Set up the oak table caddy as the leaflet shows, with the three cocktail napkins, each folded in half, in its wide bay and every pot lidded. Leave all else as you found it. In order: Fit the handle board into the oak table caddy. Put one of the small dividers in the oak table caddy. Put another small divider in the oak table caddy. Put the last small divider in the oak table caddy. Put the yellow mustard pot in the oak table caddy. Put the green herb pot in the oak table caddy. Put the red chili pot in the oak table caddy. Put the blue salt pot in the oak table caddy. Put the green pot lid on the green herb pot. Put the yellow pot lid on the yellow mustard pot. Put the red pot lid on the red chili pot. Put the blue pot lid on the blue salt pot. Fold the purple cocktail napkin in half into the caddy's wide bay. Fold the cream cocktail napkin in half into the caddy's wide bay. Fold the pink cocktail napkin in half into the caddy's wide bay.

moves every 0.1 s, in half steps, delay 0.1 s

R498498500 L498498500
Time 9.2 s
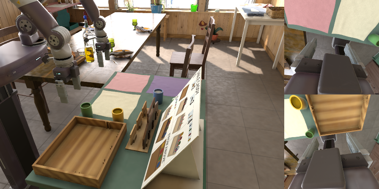C531 R432610434500600500479500402094e384501440 L445623547499600500478500402094e409506544

hold
R500500502500502500500
R504502506500510500500
R509502509500518500500
R515502515500526500500
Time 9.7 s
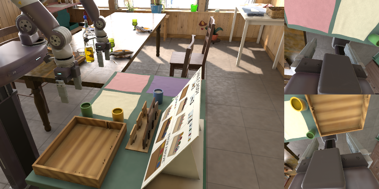C531 R433610434499600500475500403094e385501440 L445623547499600500478500402094e409506544

R519504519500530500500
R521506521500532498500
R521506521500534498500
R521506521500534500500
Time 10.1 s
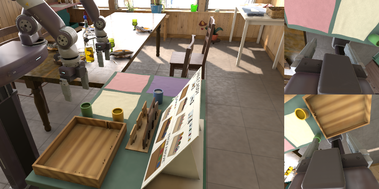C531 R437611438500600500454500411094e387504442 L445623547499600500478500402094e409506544

R521506521500534500500
R521506521502532498500
R521506521502532498500
R521504519500534498500
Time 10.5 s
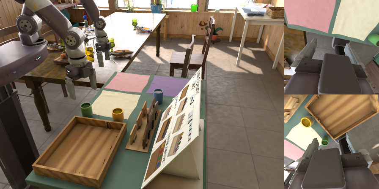C531 R442613443500600500434500425094e391507444 L445623547499600500478500402094e409506544

R519506521500534500500
R519506521500532500500
R521506519500532500500
R523504520500534498500
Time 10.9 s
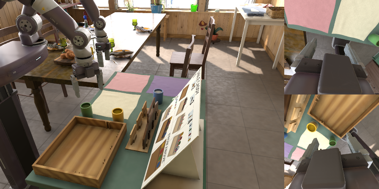C531 R447614447499600500417499444094e394510446 L445623547499600500478500402094e409506544

R521506521500534498500
R519506519502534498500
R521506519502532500500
R521504521500532500500
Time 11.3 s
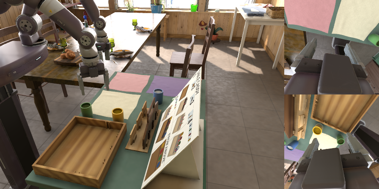C531 R452616452500600500406500466094e397514449 L445623547499600500478500402094e409506544

R521504521500534498500
R519506521500534498500
R519506521500532500500
R521504519500532500500
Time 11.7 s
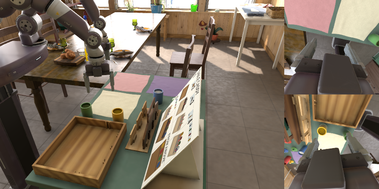C531 R457618456499600500400499490094e400518451 L445623547499600500478500402094e409506544

R521506519500534498500
R519506519500532498500
R517504515502526498500
R511502509502518500500
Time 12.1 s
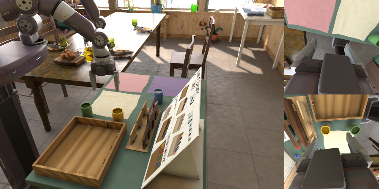C531 R462619460499600500401499514094e403522454 L445623547499600500478500402094e409506544

R506500506500510500500
R500498502500504498500
hold
hold
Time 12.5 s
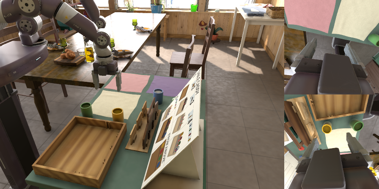C531 R463619462500600500402500521094e405524454 L445623547499600500478500402094e409506544

R498498498500500500500
hold
hold
B503500500
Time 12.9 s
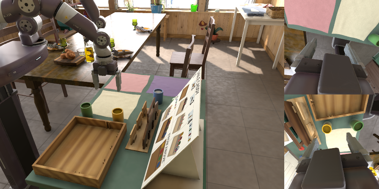C531 R463619462500600500402500521094e404524454 L445623547499600500478500402094e409506544

B512500500
B525500500
B537500500
B547500501
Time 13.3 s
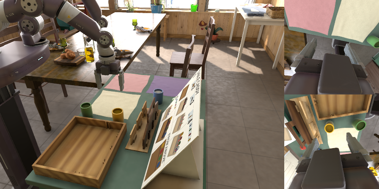C531 R468618461501600500402501521094e409525453 L450623546500600500478500402094e414506543

B553500501
B556500501
B555500500
B552500500
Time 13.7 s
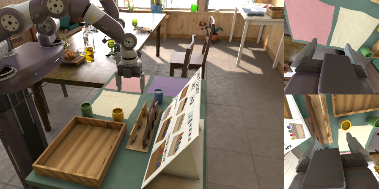C531 R495620455500600500402500520094e436525448 L477624541499600500478500402094e440506537

B546500500
B535500501
B525500500
B513500500
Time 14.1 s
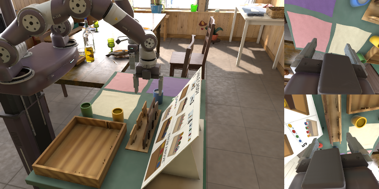C531 R510620452499600500402499520094e449524445 L492623538499600500478500402094e453506534

hold
hold
hold
hold
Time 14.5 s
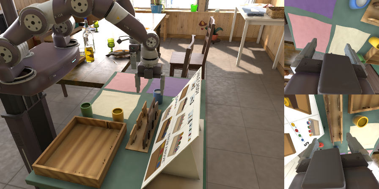C531 R510619452500600500402500520094e452524444 L492623538499600500478500402094e456506534

hold
hold
hold
hold
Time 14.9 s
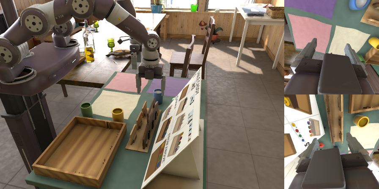C531 R511620452500600500402500520094e452525444 L493623537499600500478500402094e457506534

hold
hold
R500502498500500500496
R500510498500502500473
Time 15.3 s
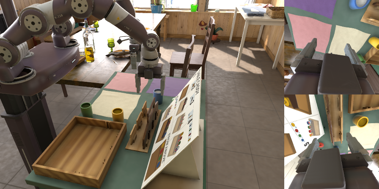C531 R511619452500600500402500520094e452524444 L493623537499600500478500402094e457506534

R500526500500504500500
R498546500500506500479
R500562500500506500500
R502572500500506498496
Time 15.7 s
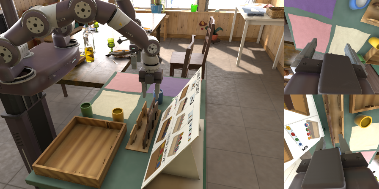C531 R511629452499600500403499524046e455531445 L493623537499600500478500402094e457506534

R502574500
R498572500
R496564498
R498552498
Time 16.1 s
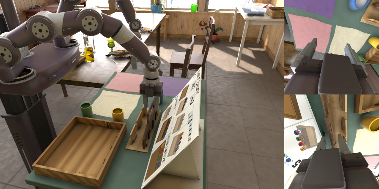C531 R512642452500600500403500525042e458539445 L493623537499600500478500402094e457506534

R498534498
R498516500
R498504500
hold
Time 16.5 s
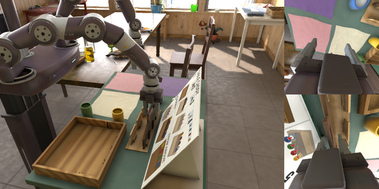C531 R512649452500600500403500525042e459545445 L493623537499600500478500402094e457506534

hold
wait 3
R496496496
hold
R496496498
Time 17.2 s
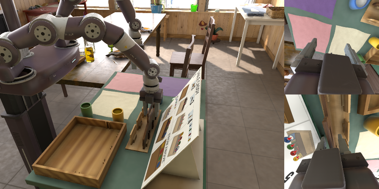C531 R512649452500600500403500525042e459545445 L493623537499600500478500402094e457506534

hold
hold
R498498498500500500460
hold
hold
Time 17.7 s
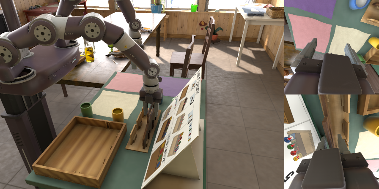C531 R511649452500600500403500525024e459545445 L493623537499600500478500402094e457506534

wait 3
R498494498
R498484498
R498464498
R496444498
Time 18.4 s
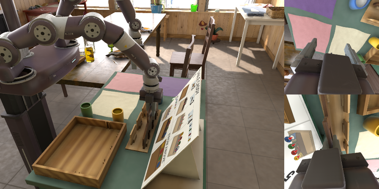C531 R512648452500600500403500525012e459544445 L493623537499600500478500402094e457506534

R496428498
R496420498
R492422497
R483432491
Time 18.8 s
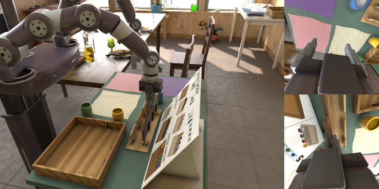C531 R511634452500600500403500525012e456534445 L493623537499600500478500402094e457506534

R467452480
R448474469
R433490460
R429496456
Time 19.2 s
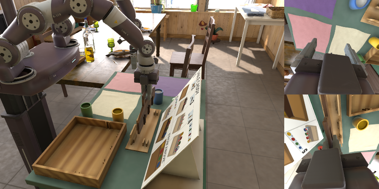C531 R505624448501600500403501525012e451522442 L493623537499600500478500402094e457506534

R427498457
R427500457
R427500457500498502500
R427500457
